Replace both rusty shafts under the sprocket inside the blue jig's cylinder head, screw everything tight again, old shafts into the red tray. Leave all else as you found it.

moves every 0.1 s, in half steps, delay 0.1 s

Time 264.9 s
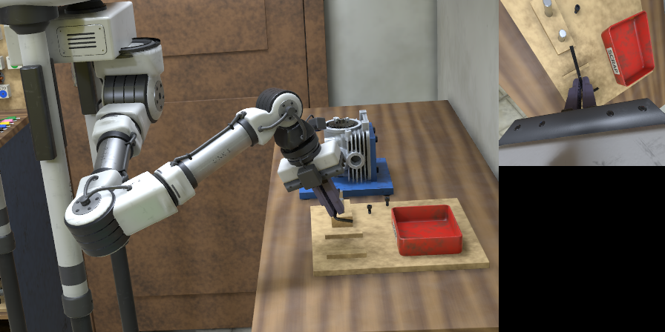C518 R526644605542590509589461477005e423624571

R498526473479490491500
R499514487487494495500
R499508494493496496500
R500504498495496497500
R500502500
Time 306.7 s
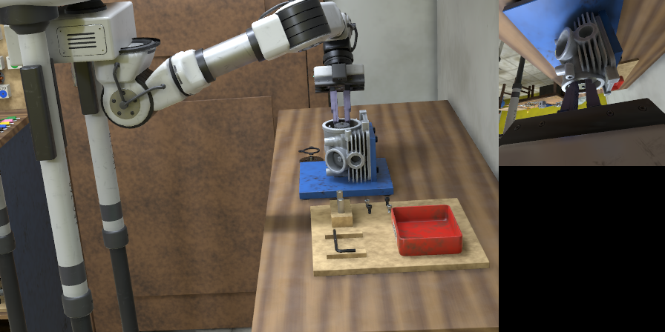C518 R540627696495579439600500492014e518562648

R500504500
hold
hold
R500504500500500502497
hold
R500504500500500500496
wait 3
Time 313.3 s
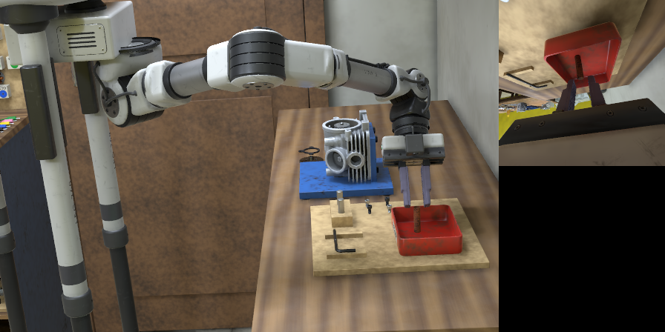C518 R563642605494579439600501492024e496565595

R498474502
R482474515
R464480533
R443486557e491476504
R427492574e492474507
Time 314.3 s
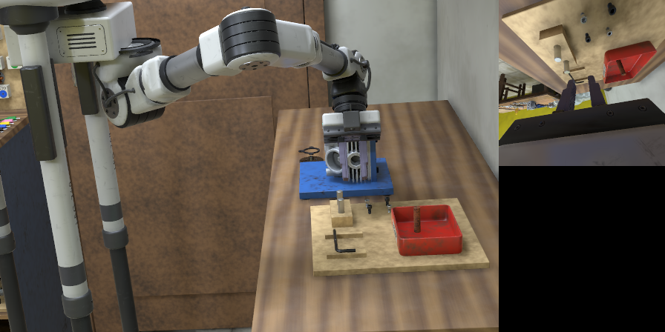C518 R535636633495579439600500492024e494558597

R472510527
R484508515
R492506507
R498504502
hold
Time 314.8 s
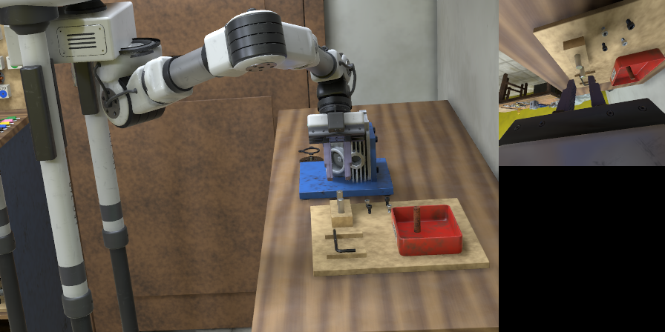C518 R531638637494579439600501492024e496559599

hold
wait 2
R500516500
R500530498
R502530498
R500520500e506508501
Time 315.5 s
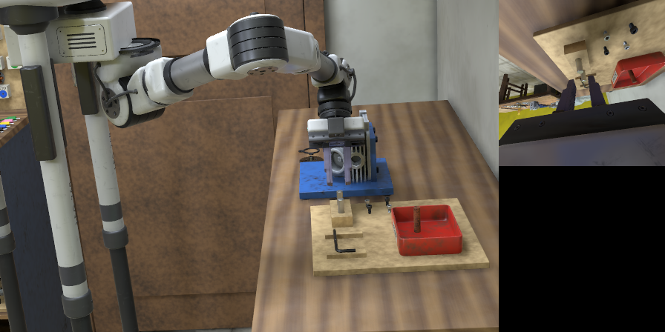C518 R531641636494579439600501492024e497561598

R500510500e503496505
Re500498500
hold
hold
R500500500500500500497
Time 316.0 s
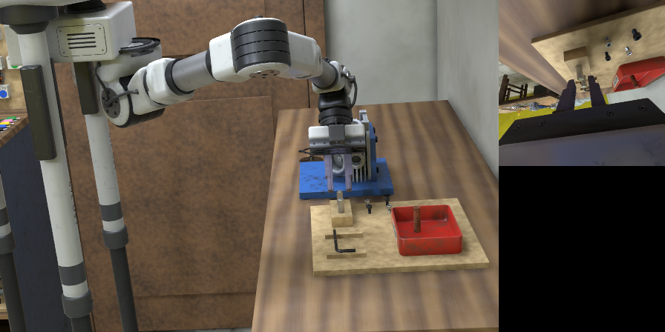C518 R531644636494579439600501492024e498562599

hold
hold
R500500500500500500497
hold
R500500500500500500497
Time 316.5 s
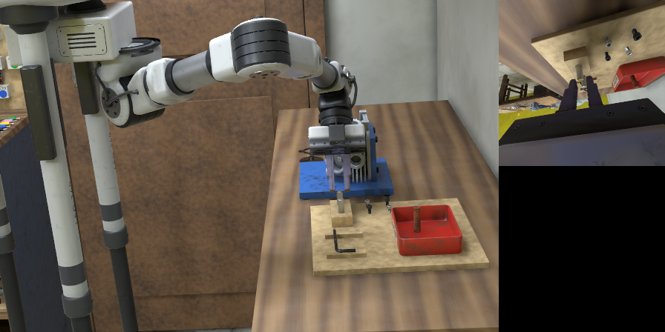C518 R531644636494579439600501492018e498562599

hold
R500500500500500500497
hold
R500500500500500500497
hold
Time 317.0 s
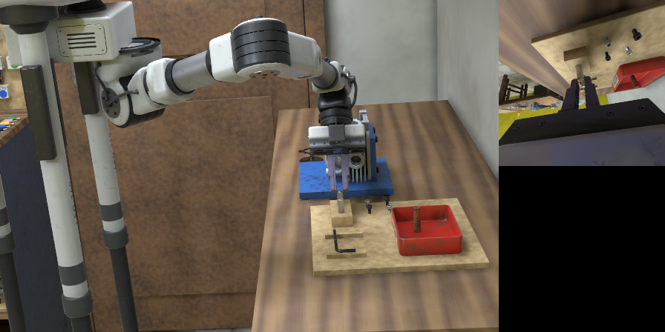C518 R531644636494579439600501492012e498562599

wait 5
R500498500
R500496500
R500494500
R500490500
R500484500
R500478500
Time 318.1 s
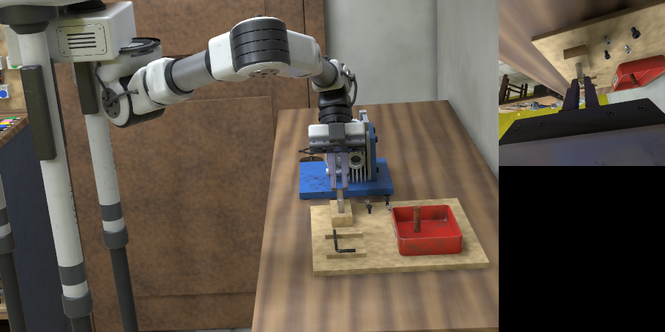C518 R531642636494579439600501492011e497561599

R500472500
R500464500
R501454504e487470503
R500446510e488466508
R504432528e496464520
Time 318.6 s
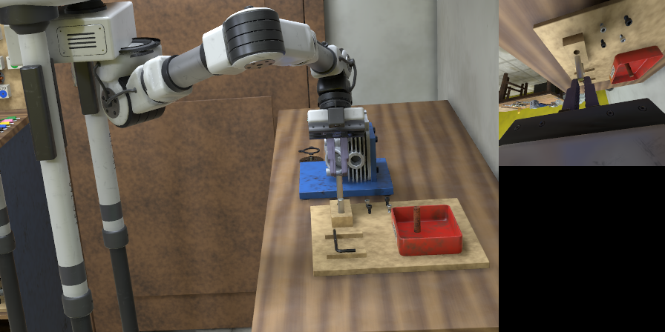C518 R531633637494579439600501492011e494555599

R508418549e507464534
R509418570e518466549
R511428582e528472561
R513438593e535480573
R515448599e540486580
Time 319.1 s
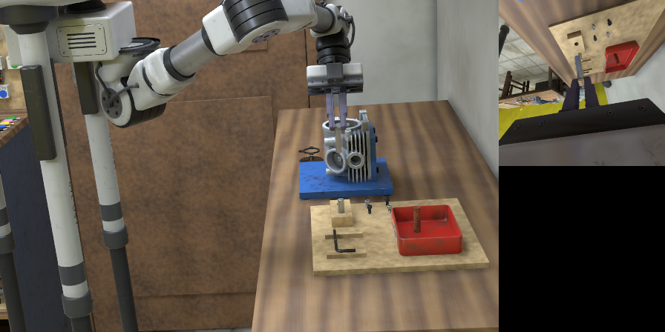C518 R533614651494579439600501492011e498547609

R516460606e540490589
R515470608e532486597
R515482608e527486602
R514492605e523494601
R513510589e523508585
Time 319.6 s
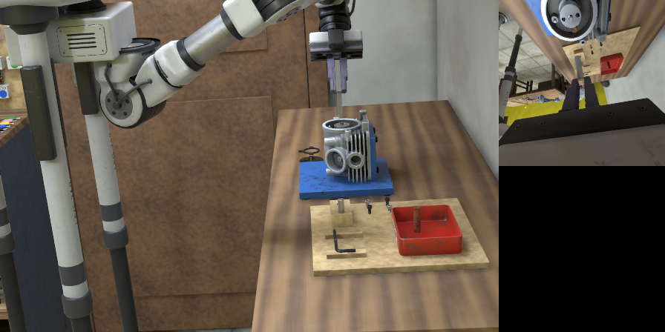C518 R538604680494579439600501492011e507544634

R510524568e521520562
R506530540e517520536
R502528517e509514516
R501518506
R502512502
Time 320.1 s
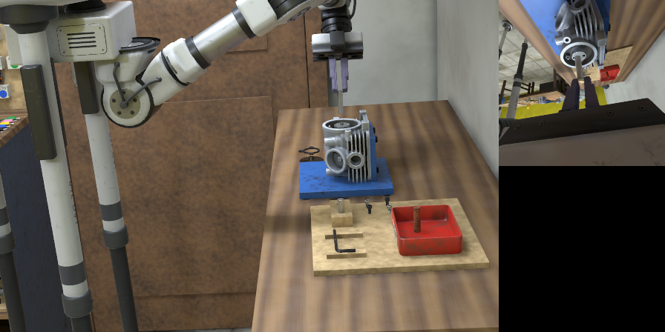C518 R540609695494579439600501492011e512547649

hold
hold
hold
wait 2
R500506500
R498514500
